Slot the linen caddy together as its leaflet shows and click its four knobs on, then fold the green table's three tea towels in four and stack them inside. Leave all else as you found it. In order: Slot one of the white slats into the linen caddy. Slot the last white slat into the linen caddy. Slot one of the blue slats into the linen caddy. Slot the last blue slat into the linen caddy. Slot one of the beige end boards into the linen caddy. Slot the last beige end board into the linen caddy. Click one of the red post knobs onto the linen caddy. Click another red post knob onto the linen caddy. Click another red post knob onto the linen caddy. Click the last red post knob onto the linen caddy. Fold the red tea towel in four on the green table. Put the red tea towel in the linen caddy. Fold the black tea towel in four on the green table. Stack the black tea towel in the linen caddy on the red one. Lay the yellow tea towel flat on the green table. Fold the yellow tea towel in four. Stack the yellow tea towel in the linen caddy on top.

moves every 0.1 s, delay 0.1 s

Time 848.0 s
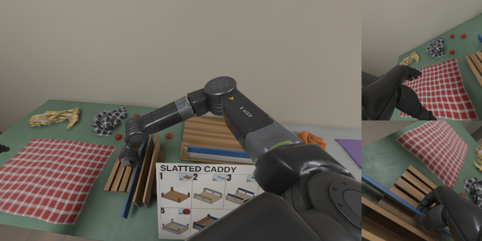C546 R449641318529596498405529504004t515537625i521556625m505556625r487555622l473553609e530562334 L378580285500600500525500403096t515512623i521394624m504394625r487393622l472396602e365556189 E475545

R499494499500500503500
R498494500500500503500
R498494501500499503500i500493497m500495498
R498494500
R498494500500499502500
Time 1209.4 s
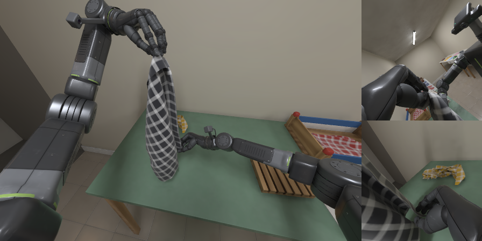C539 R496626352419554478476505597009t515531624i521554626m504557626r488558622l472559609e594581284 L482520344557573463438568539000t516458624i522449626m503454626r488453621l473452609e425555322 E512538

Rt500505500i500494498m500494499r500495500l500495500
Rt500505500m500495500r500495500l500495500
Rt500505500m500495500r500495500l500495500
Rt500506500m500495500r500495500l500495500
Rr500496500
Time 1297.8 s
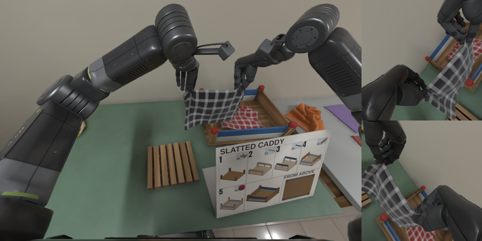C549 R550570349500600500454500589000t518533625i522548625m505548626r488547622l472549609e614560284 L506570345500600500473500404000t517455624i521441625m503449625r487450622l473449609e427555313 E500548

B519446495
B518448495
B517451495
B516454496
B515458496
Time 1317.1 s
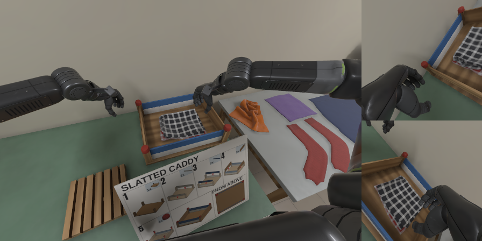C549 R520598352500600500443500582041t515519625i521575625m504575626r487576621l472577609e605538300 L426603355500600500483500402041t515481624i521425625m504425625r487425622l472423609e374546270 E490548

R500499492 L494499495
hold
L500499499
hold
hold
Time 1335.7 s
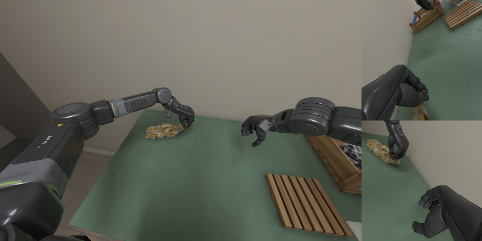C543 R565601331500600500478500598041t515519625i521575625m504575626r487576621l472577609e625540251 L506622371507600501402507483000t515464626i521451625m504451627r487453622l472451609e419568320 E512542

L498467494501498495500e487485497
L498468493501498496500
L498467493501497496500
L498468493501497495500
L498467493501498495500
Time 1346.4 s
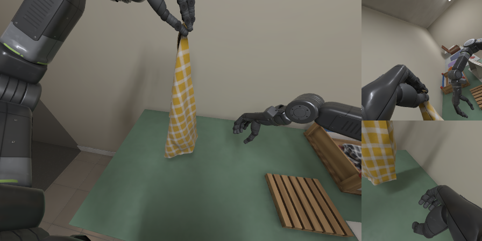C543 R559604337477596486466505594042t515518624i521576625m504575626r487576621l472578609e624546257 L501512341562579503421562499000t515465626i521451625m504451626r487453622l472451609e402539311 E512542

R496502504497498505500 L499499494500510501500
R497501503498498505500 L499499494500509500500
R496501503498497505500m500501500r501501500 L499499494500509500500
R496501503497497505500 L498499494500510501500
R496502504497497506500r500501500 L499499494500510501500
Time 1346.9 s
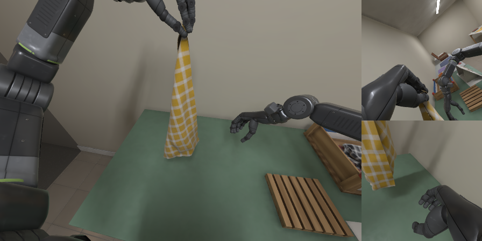C543 R557605339469593481462506592042t515518625i521576625m504575626r487576621l472578609e622550260 L501513338561579493422561511000t515465626i521451625m504451626r487453622l472451609e406540314 E512542

R496502504498498506500 L499500494500509501500
R496502504497498505500 L499500494500509501500
R496501504497498505500 L499499494500510501500t502476492e509497503
R496502504497497505500 L499499494500510501500e511496504
R496502503498497505500 L499499494500509501500e514500506
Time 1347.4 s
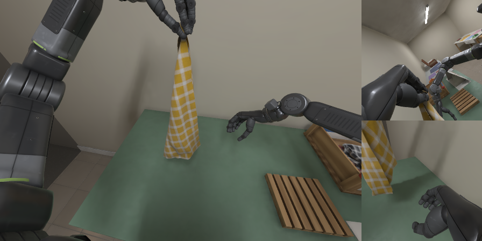C543 R555606341461588474456507590043t515518624i521576625m504576626r487577621l472578609e620554264 L500513335557580482424560524000t515465626i521451625m504451626r487453622l472451609e411540317 E512542

R496502503498498505500 L500499494500509501500
R497501504497498505500 L500499494501510501500
R496501504497497505500 L499499494501510501500e517502506
R496502504497497505500 L499499494500509501500e515501505
R496502504498498505500 L499500494500509501500
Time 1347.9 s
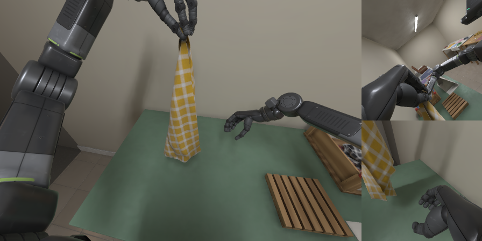C543 R553608344455583468451507587043t515518624i521576625m504576626r487577621l472578609e617559268 L500513333552581473428559538000t515464626i521451625m504451627r487453622l472451609e419540319 E512542

R496501503498498505500 L499499494500509501500
R496501502498498504500 L500499495500508500500
R497501502498498503500 L500499495500506500500
R498501501498499502500 L499499496500504501500
R499499500
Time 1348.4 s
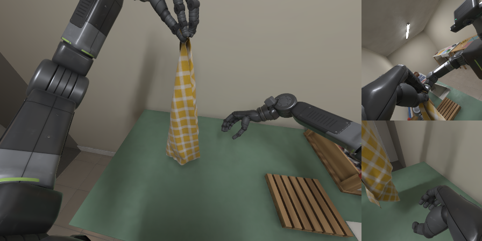C543 R551609346449577462447507584043t515518624i521576625m504576626r487577621l472578609e614563271 L500513330546581465435558549000t515464626i521451625m504451627r487453622l472451609e424540321 E512542

hold
L500499498
hold
hold
hold
hold
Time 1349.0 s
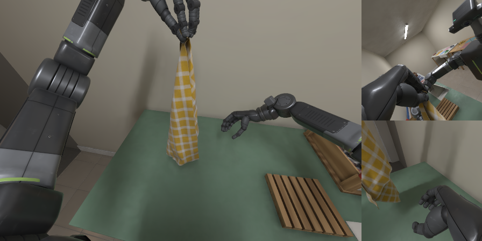C543 R551609346449576461446507584043t515518625i521576625m504576626r487577621l472578609e613563272 L500513330545582464435557550000t515464626i521451625m504451627r487453622l472451609e425540321 E512542

hold
hold
hold
hold
hold
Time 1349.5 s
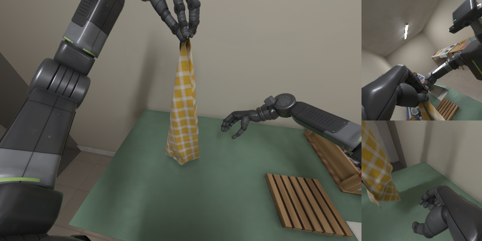C543 R551609346449576461446507584043t515518624i521576625m504576626r487577621l472578609e613563272 L500513330545582464435557550000t515464626i521451625m504451627r487453622l472451609e425540321 E512542

hold
hold
hold
hold
hold
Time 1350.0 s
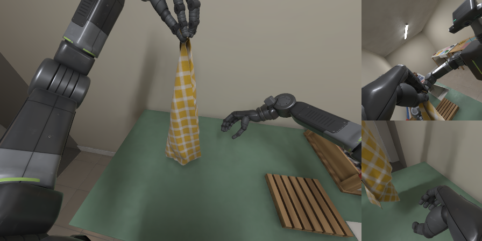C543 R551609346449576461446507584043t515518624i521576625m504576626r487577621l472578609e613563272 L500513330545582464435557550000t515464626i521451625m504451627r487453622l472451609e425540321 E512542

hold
hold
hold
hold
hold
R496499497500501501500
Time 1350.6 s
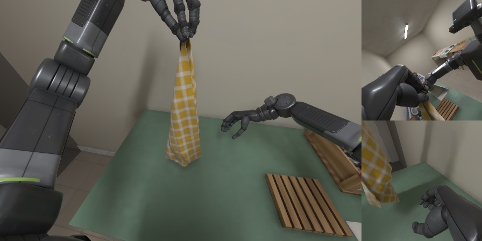C543 R551609346449576461446507584043t515518624i521576625m504576626r487577621l472578609e613563272 L500513330545582464435557550000t515464626i521451625m504451627r487453622l472451609e425540321 E512542

R493499494500501502500e502499498
R489499490499502503500e504498496
R485499488498503504500
R482500486498504505500
R480500485498504505500
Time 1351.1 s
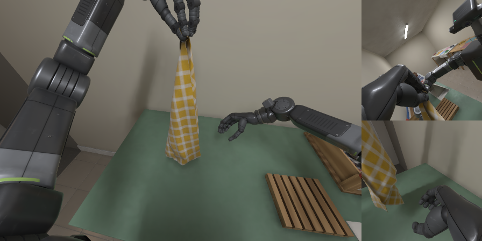C543 R545609342443573461449506586043t515518625i521576625m504576626r487577621l472578609e615562270 L500513330545582464435557550000t515464626i521451625m504451627r487453622l472451609e425539321 E512542

R480500485497504505500
R480500485497504506500
R479501485498504506500
R479500485498504506500
R479500486497504506500
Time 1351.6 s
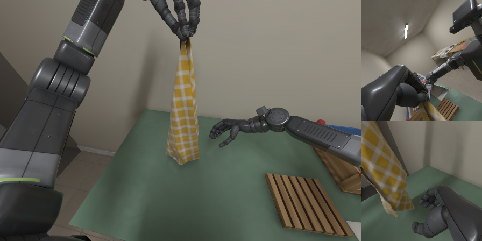C543 R534609335434565463455505589043t515518625i521576625m504576626r487577621l472578609e618565266 L500513330545582464435557550000t515464626i521451625m504451627r487453622l472451609e426539321 E512542

R478501486497504506500
R478502486498503505500
R479503487498503504500e499500501
R479506488
R480510490
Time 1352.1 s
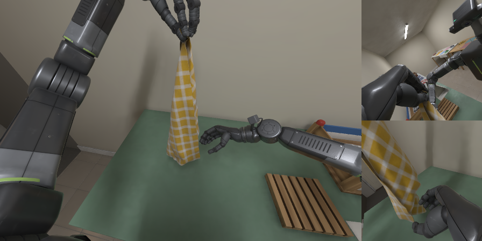C543 R523611329426557465460505592043t515518625i521576625m504576626r487577621l472578609e618567265 L500513330545582464435557550000t515464626i521451625m504451627r487453622l472451609e426539321 E512542

R483513491
R486512492
R489510494
R492507496
R496503497
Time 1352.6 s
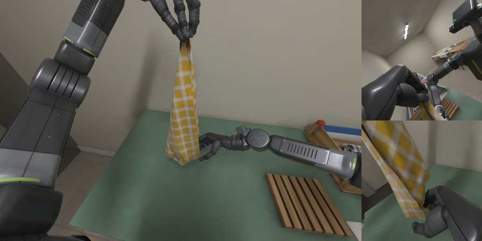C543 R515617325426557465460505592043t515518625i521576625m504576626r487577621l472578609e616569268 L500513330545582464435557550000t515464626i521451625m504451627r487453622l472451609e426539321 E512542

R499500498
hold
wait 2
Rt500503500i500497500m500496500r500497500l500496500
Rt500505500i500495500m500494500r500495500l500494500
Rt500505500i500495500
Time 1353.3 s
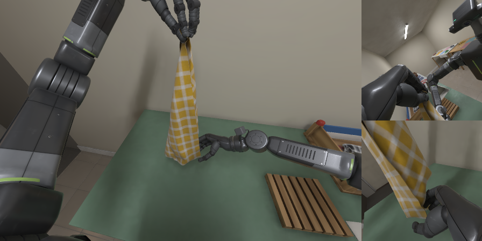C543 R514618325426557465460505592040t515519625i521574625m504574626r487575621l472576609e615570268 L500513330545582464435557550000t515464626i521451625m504451627r487453622l472451609e425539321 E512542

Rt500505500i500495500m500494500r500495500l501494500
Rt500505500i500495500m500494500r500495500l501495500
Ri500495500m500494500r500495500l500495500
Rt500505500i500495500m500494500r500495500l500495500
Rt500505500i500495500m500494500r500495500l500495500
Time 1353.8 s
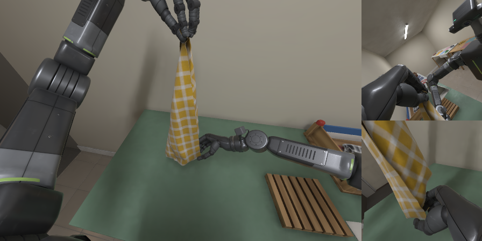C543 R514618325426557465460505592025t515526625i521567625m504566626r487568621l473568609e615570268 L500513330545582464435557550000t515464626i521451625m504451627r487453622l472451609e425539321 E512542

Rt500505500i500495500m500494500r500495500l500495500
Rt500505500i500495500m500494500r500495500l500495500
Rt500505500i500495500m500494500r500495500l500495500
Rt500505500i500494500m500494500r500495500l500495500
Rt500505500i500494500m500494499r500495500l500495500
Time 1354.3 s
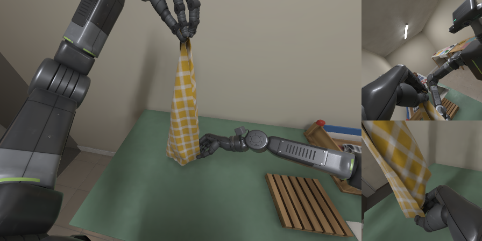C543 R514618325426557465460505592008t515534625i521559626m504556626r487560622l472560609e615570268 L500513330545582464435557550000t515464626i521451625m504451627r487453622l472451609e425539321 E512542

Rt500505500i500494500m500495499r500495500l500495500
Rt500505500i500494500m500494500r500495500l500495500
Rt500506500i500494499r500495500l500495500
Rt500507500i500494499r500495500l500495500
Rt500508499r500495500
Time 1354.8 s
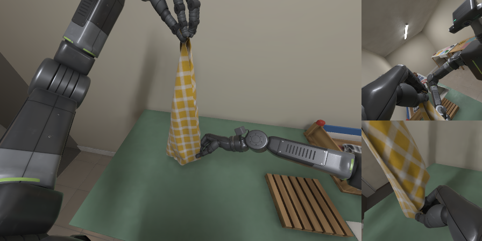C543 R514618325426557465460505592000t515538626i521552626m503549627r487552622l472552609e615570268 L500513330545582464435557550000t515464626i521451625m504451627r487453622l472451609e425539321 E512542

Rt500507497m501497498r500496500
Rt501513495i499492497m501495497
Rt502519493i498490496m501494497
Rt502520493i499490496m501494497
hold
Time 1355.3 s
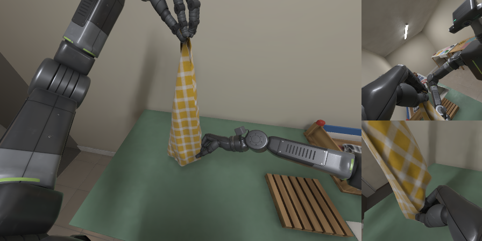C543 R514618325426557465460505592000t514538626i521550625m504548626r487547622l472549609e615570268 L500513330545582464435557550000t515464626i521451625m504451627r487453622l472451609e425539321 E512542

hold
hold
hold
hold
hold
hold
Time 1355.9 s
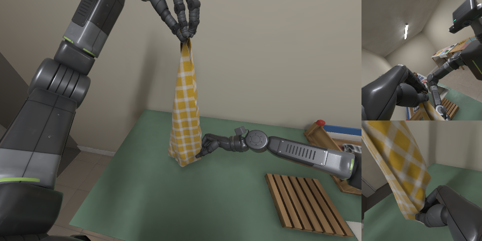C543 R514618325426557465460505592000t515539626i523549625m504548626r487547622l472549609e615570268 L500513330545582464435557550000t515464626i521451625m504451627r487453622l472451609e425539321 E512542

hold
hold
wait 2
R503497498 L496500498500499499500
R508494497501500499500 L491501496500498499500
R512491495501501498500 L486502495500496499500
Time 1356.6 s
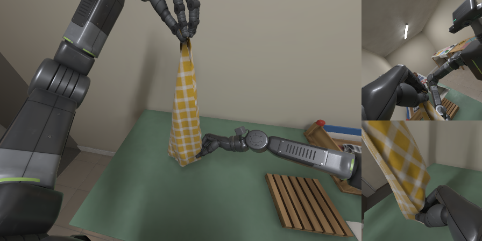C543 R515617325426557465460505592000t515539626i523549625m504548626r487547622l472549609e616570268 L499514330546582465435558550000t515464626i521451625m504451627r487453622l472451609e425540321 E512542

R515488493501501498500 L483503494500494499500
R518486491502501498500 L480504494499493499500e478517495
R521484491502500497500 L478506493499493499500e477519494
R521484491501500497500 L479507493499492499500
R521482490501501497500e511484483 L479508493500492499500
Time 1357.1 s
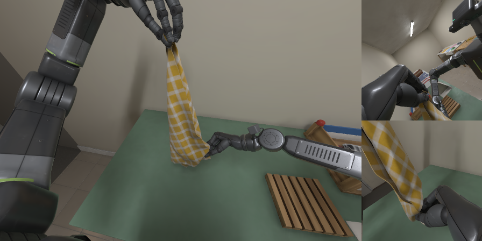C543 R524611322428561467462504592000t515539626i523549625m504548626r487547622l472549609e622564261 L491516328551580469431559542000t515464626i521451625m504451627r487453622l472451609e414547319 E512542

R520482489502501497500e512484480 L479509492500492499500
R519482489502501497500e510487481 L480510492499492499500
R519482489502501497500e509488480 L481511491499491498500
R518483488501501497500 L483513491499492498500
R518481488501500497500 L484513490499494499500
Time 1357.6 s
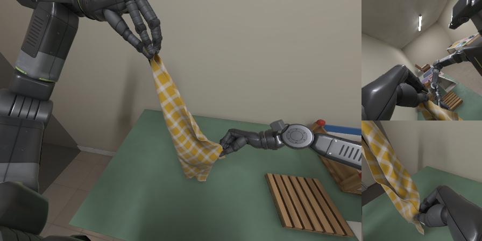C543 R534603317430566471464504593000t515539626i523549625m504548626r487547622l472549609e627556250 L480521325557579476427561530000t515464626i521451625m504451627r487453622l472451609e398554311 E512542

R518481488502500497500 L486515491500495500500
R517480488502501497500 L487516491500495500500
R517481488501501497500 L487516491500496500500
R516480487501501497500 L487516491500496499500
R515479487502501497500 L488517492500496499500
